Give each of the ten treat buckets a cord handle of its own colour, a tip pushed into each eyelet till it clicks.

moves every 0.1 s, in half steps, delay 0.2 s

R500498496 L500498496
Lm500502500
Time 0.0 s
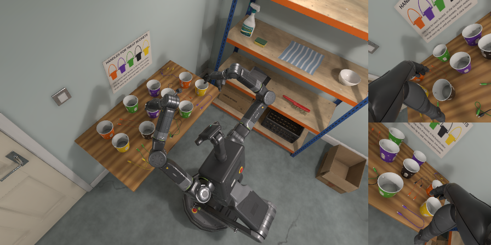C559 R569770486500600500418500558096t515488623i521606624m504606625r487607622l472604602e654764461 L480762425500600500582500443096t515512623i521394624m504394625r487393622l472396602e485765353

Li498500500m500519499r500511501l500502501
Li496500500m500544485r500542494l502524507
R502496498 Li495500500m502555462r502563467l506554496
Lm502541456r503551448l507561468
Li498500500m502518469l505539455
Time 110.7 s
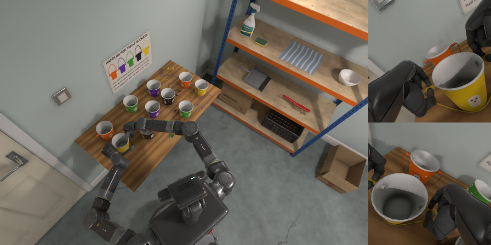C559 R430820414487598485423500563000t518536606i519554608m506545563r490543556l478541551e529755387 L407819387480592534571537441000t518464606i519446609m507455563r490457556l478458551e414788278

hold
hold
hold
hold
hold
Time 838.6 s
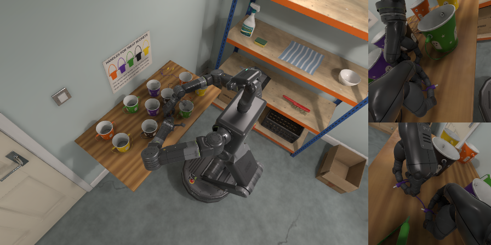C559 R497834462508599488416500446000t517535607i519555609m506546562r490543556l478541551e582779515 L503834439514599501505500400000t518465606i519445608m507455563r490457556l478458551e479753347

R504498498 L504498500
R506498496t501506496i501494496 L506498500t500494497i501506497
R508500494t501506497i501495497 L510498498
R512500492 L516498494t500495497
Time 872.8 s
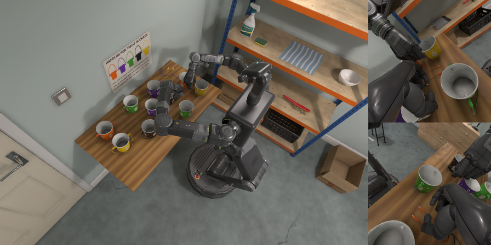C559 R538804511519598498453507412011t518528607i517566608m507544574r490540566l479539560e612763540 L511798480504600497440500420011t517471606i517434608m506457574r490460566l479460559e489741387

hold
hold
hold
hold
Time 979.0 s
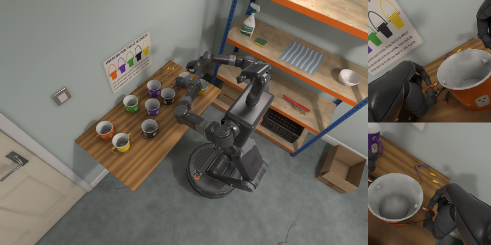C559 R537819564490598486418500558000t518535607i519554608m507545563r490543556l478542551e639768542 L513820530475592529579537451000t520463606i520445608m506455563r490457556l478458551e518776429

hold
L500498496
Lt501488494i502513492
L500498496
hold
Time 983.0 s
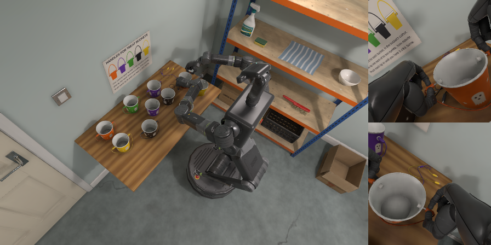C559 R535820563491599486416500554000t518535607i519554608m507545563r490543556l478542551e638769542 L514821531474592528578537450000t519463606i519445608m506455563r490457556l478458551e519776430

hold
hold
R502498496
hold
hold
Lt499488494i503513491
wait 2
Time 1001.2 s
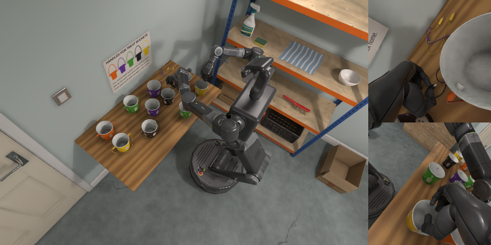C559 R567798527504600497440500420011t517529606i517566608m506544574r490540566l478539559e653760556 L500825531495598480569489428000t518465607i519445608m507455563r490457556l478458551e527762444

L500438496504500502500
L502438494504502502500
L502440494506502502500
L502440494506502502500e482472486
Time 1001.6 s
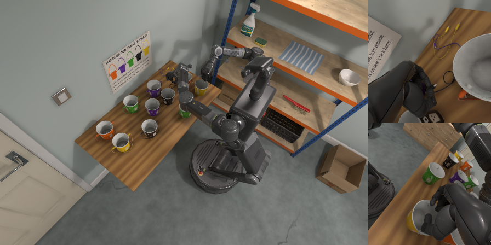C559 R567798527504600497440500420011t517529606i517566608m506544574r490540566l478539559e653760556 L500815531494598483568491428001t518465607i519445608m507455563r490457556l478458551e524759442

L502440494508502502500e480470484
L504440492510504504500e478472480
L504442492512504504500
L506442492512506504500
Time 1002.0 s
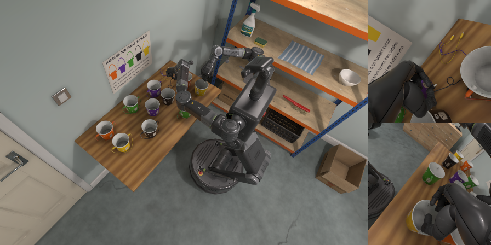C559 R567798527504600497440500420011t517529606i517566608m506544574r490540566l478539559e653760556 L500803531492599488567496426001t518465607i519445608m507455563r490457556l478458551e519753439

L504444492512504504500
L506444492512504504500
L506444492512504502500
L504444492512506504500
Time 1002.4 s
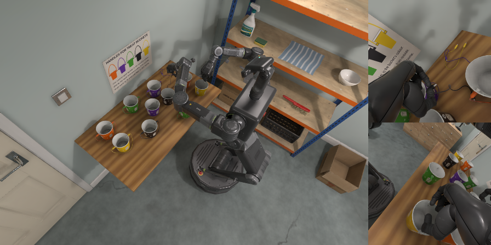C559 R567798527504600497440500420011t517529606i517566608m506544574r490540566l478539559e653760556 L501791530489599498565506424001t518465607i519445608m507455563r490457556l478458551e514749433

L506448492512504504500
L506450490512504504500e486480480
L508452490512504504500e486478478
L506454490512504504500
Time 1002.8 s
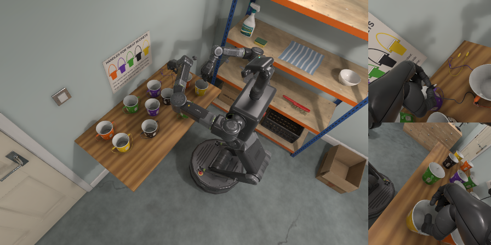C559 R567798527504600497440500420011t517529606i517566608m506544574r490540566l478539559e653760556 L502782529487599505562512423001t518465607i519445608m507455563r490457556l478458551e511747430

L508458492512504502500
L508458492510504502500
L510460492510504502500
L510458492510504504500
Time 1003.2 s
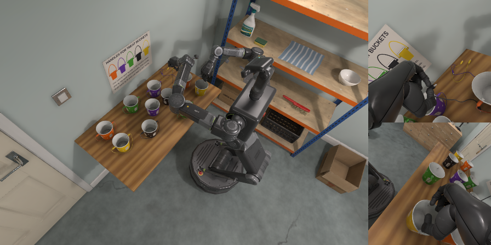C559 R567798527504600497440500420011t517529606i517566608m506544574r490540566l478539559e653760556 L503772528484598514559521422001t518465607i519445608m507455563r490457556l478458551e508743425

L508460490510504504500
L508462492510504504500
L508464492508502502500
L508466492506502502500
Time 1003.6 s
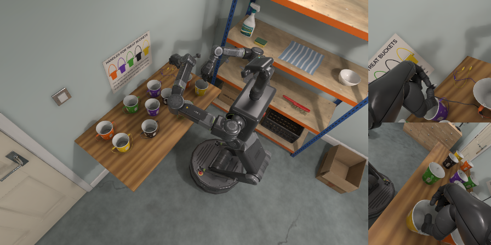C559 R567798527504600497440500420011t517529606i517566608m506544574r490540566l478539559e653760556 L505765527483596521557528422001t518465607i519445608m507455563r490457556l478458551e507741422

L508468492
L508470492502502500500
L506472494502500500500
L506474494
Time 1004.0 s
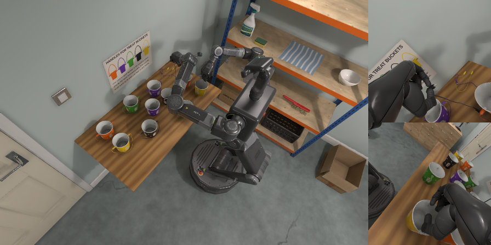C559 R567798527504600497440500420011t517529606i517566608m506544574r490540566l478539559e653760556 L506759526482595524556530423001t518465607i519445608m507455563r490457556l478458551e506739421

L506478494
L506480494
L506486494
L504488496
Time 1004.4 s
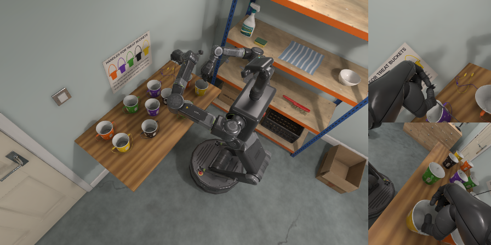C559 R567798527504600497440500420011t517529606i517566608m506544574r490540566l478539559e653760556 L507755526482595525556531423001t518465607i519445608m507455563r490457556l478458551e506737421

hold
hold
hold
hold
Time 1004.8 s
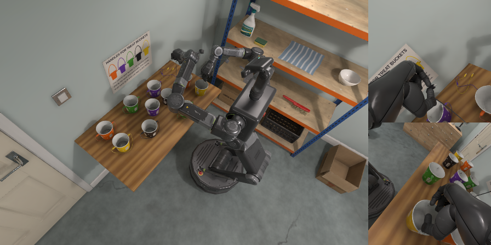C559 R567798527504600497440500420011t517529606i517566608m506544574r490540566l478539559e653760556 L508753526482595525556531423001t518465607i519445608m507455563r490457556l478458551e506736421

hold
hold
hold
hold
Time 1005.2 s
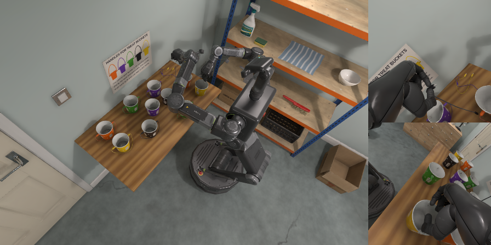C559 R567798527504600497440500420011t517529606i517566608m506544574r490540566l478539559e653760556 L507753526482595525556531423001t518465607i519445608m507455563r490457556l478458551e506736421

hold
hold
hold
hold
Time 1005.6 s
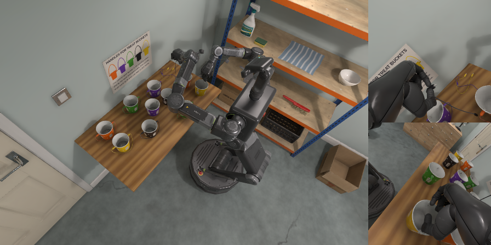C559 R567798527504600497440500420011t517529606i517566608m506544574r490540566l478539559e653760556 L507753526482595525556531423001t518465607i519445608m507455563r490457556l478458551e506736421

hold
hold
hold
hold
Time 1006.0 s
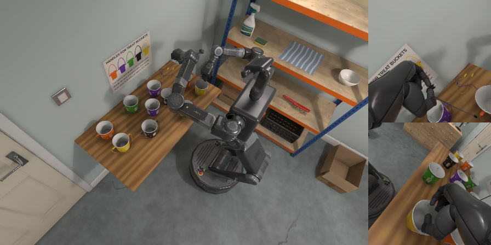C559 R567798527504600497440500420011t517529606i517566608m506544574r490540566l478539559e653760556 L507753526482595525556531423001t518465607i519445608m507455563r490457556l478458551e506736421

hold
hold
hold
hold
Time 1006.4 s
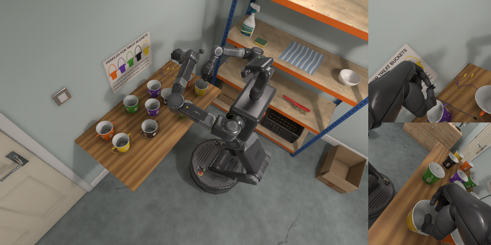C559 R567798527504600497440500420011t517529606i517566608m506544574r490540566l478539559e653760556 L507753526482595525556531423001t518465607i519445608m507455563r490457556l478458551e506736421

hold
hold
hold
hold
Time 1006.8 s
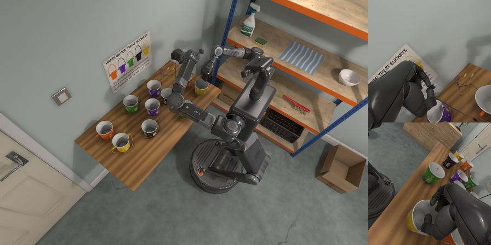C559 R567798527504600497440500420011t517529606i517566608m506544574r490540566l478539559e653760556 L507753526482595525556531423001t518465607i519445608m507455563r490457556l478458551e506736421

hold
hold
hold
hold
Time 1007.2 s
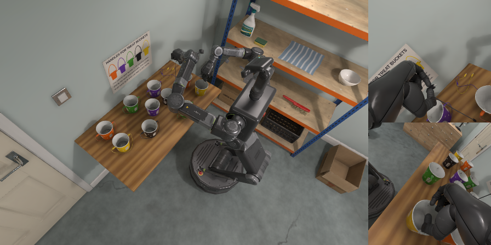C559 R567798527504600497440500420011t517529606i517566608m506544574r490540566l478539559e653760556 L507753526482595525556531423001t518465607i519445608m507455563r490457556l478458551e506736421

hold
hold
hold
hold
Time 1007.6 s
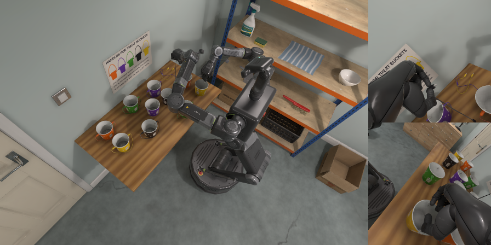C559 R567798527504600497440500420011t517529606i517566608m506544574r490540566l478539559e653760556 L507753526482595525556531423001t518465607i519445608m507455563r490457556l478458551e506736421

hold
hold
hold
hold
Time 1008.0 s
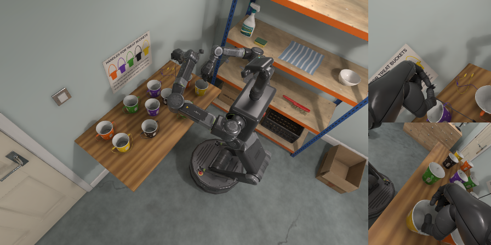C559 R567798527504600497440500420011t517529606i517566608m506544574r490540566l478539559e653760556 L507753526482595525556531423001t518465607i519445608m507455563r490457556l478458551e506736421

hold
hold
hold
Lt500493497
hold
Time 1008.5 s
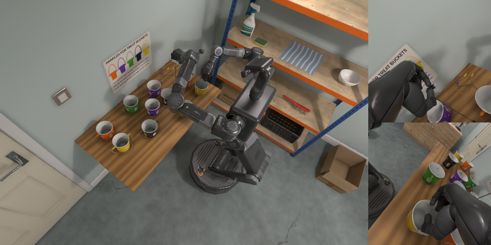C559 R567798527504600497440500420011t517529606i517566608m506544574r490540566l478539559e653760556 L507753526482595525556531423001t518465607i519445608m507455563r490457556l478458551e506736421

hold
hold
hold
hold
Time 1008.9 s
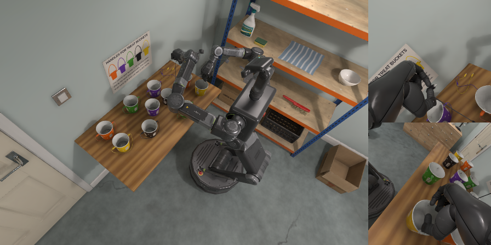C559 R567798527504600497440500420011t517529606i517566608m506544574r490540566l478539559e653760556 L507753526482595525556531423001t517465607i519445608m507455563r490457556l478458551e506736421

hold
hold
hold
hold
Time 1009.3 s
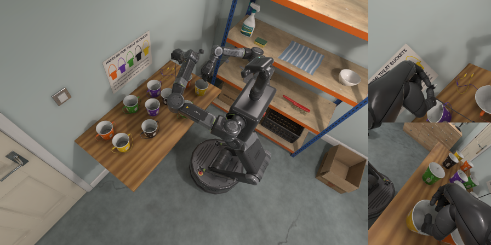C559 R567798527504600497440500420011t517529606i517566608m506544574r490540566l478539559e653760556 L507753526482595525556531423001t517465607i519445608m507455563r490457556l478458551e506736421

hold
hold
hold
hold
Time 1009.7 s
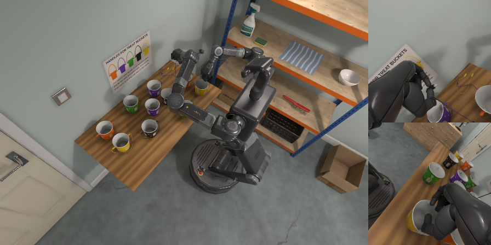C559 R567798527504600497440500420011t517529606i517566608m506544574r490540566l478539559e653760556 L507753526482595525556531423001t517465607i519445608m507455563r490457556l478458551e506736421

hold
hold
hold
hold
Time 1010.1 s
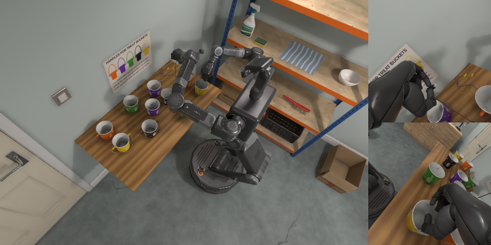C559 R567798527504600497440500420011t517529606i517566608m506544574r490540566l478539559e653760556 L507753526482595525556531423001t517465607i519445608m507455563r490457556l478458551e506736421

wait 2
R498494498502500502500t500504500i500495500 L500492496e500488496
R498492498504502504500t500502500i500497499 L502484496e502484500
R494486498508502508500i500498500 L500472496
R492482498512504510500i500498499 L502464496500498500500t500494497i501506496
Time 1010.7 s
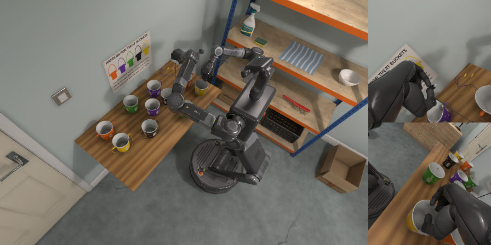C559 R567798527504600497440500420010t517529606i517565608m506544574r490540566l478539559e653760556 L507753526482595525556531423001t517465607i519445608m507455563r490457556l478458551e506736421

R490478498514504514500t501505498i501494498m500500498r500500498l501500499 L502454496500496500500
R488476498516504516500t500501500i500499500m500500501r499500500l501500500 L502448498
R488476498518506516500t501503499i501497499m500500499r500500499 L500444498500496500500
R488474498518506516500t500499501i500502501m500500501r500500501l500500501 L500444496500496500500
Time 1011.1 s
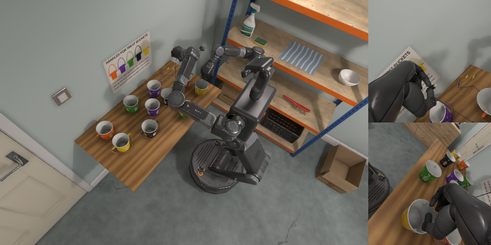C559 R565794527495600505438501422003t518533605i518560607m506543573r490540565l479539559e654758556 L508746525481595524557531424001t517466607i519445608m507455563r490457556l478458551e508730422

R488474498518506516500 L502444496502496500500
R486474498518504516500 L502446496
R486476498518504516500 L500446496500496500500
R486476498518506518500 L500444498500496500500
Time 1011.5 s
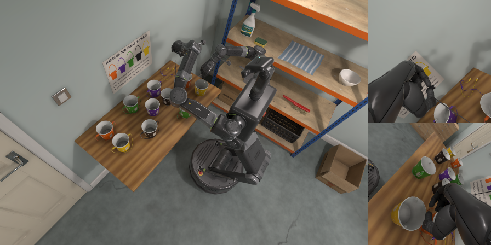C559 R562790528487598517435504424004t518533606i519561607m506543574r490540566l479539559e655757556 L508736526481595524559531425001t517466607i519445608m507455563r490457556l478458551e510726424

R488476498518506518500 L502444498500496500500e518464508
R486476498518506516500 L502444496500496502500e518464506
R478478494518506516500 L500448494500496502500e518466508
R468480491520506518500 L498452492500496500500
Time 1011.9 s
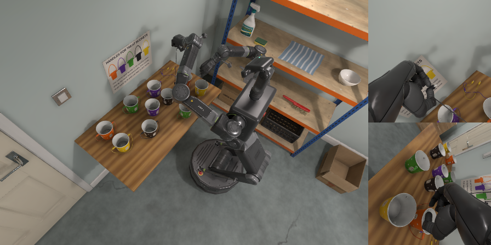C559 R559785529476592531431506428004t518533606i518561607m506543574r490540566l479539560e656755556 L508725526481595524561531427001t517465607i519445608m507455563r490457556l478458551e514718426

R454486481522506522500 L494458488502496500500
R440490475526506524500 L494464484502496500500
R427494467528508524500 L494470480500494500500
R419496463528508526500 L492472478500494500500
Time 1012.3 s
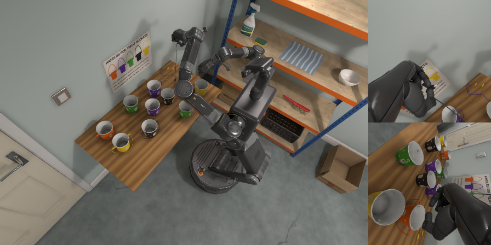C559 R552782528467584543428507431004t518533606i518561607m506543574r490540566l479539560e651757557 L507717525480595523562531428000t517465607i519445608m507455563r490457556l478458551e515714426

R415498461528508528500 L492474478500494500500
R415498461530508527500 L494474478
R415498461530508527500 L494474478500496500500
R417498463528508526500e407536466 L492474478500494500500
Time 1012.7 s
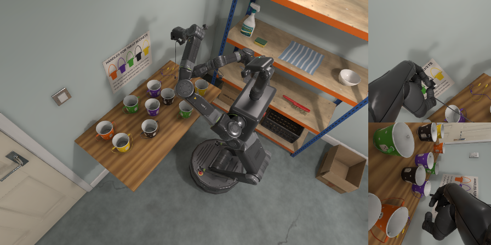C559 R536781523457568559423507437004t518533606i518561607m506543574r490540566l479539560e634764555 L505711521479595523565531431000t517465607i519445608m507455563r490457556l478458551e516711425

R425502463526508524500e417532463 L494478482
R433502463526508524500e427530459 L496482486500496500500
R445504463522506520500 L498488488
R457506463520506518500 L500490492
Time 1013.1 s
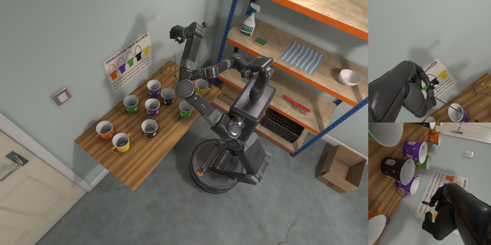C559 R520780516451548573419505442004t518533606i518561607m506543574r490540566l479539560e616771549 L504707518478595522567531433000t517465607i519445608m507455563r490457556l478458551e517709424

R467508463518504516500
R473508462516504514500
R477506466514504512500 L502498498
R481506470512504510500
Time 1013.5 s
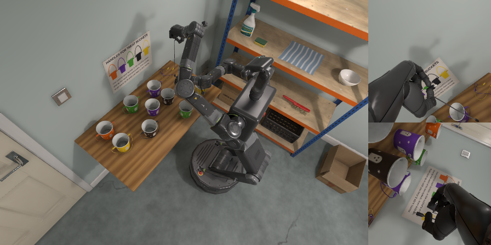C559 R509781509449529581416502446004t518533606i518561607m506543574r490540566l479539560e603778540 L503705517478595522568531433000t517465607i519445608m507455563r490457556l478458551e517708423

R488504478508502508500
R494502484506500506500
R498498492
R500498496
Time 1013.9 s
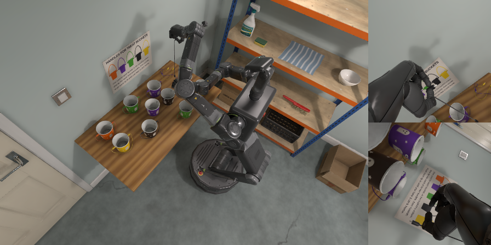C559 R506782504450520584414500448004t518533606i518561607m506543574r490540566l479539560e599780536 L503705517478595522568531433000t517465607i519445608m507455563r490457556l478458551e517708423

hold
hold
hold
hold
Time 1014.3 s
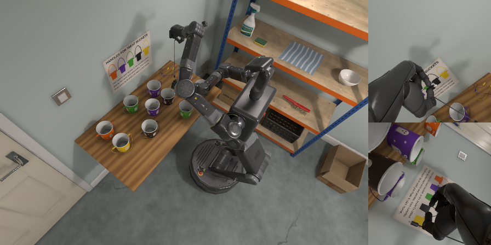C559 R505782503449518584414500448004t518533606i518561607m506543574r490540566l479539560e599781535 L503705517478595522568531433000t517465607i519445608m507455563r490457556l478458551e517708423

hold
hold
hold
hold
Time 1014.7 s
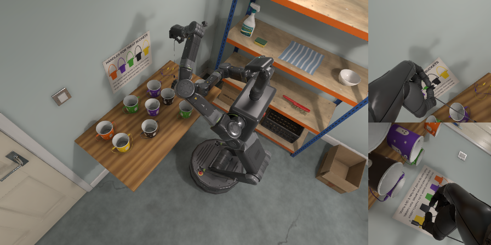C559 R505782503449519584415500448004t518533606i518561607m506543574r490540566l479539560e599781535 L503705517478595522568531433000t517465607i519445608m507455563r490457556l478458551e517708423

hold
hold
hold
hold
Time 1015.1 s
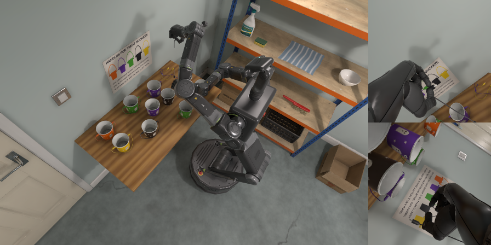C559 R505782503449519584415500448004t518533606i518561607m506543574r490540566l479539560e599781535 L503705517478595522568531433000t517465607i519445608m507455563r490457556l478458551e517708423

hold
hold
hold
hold
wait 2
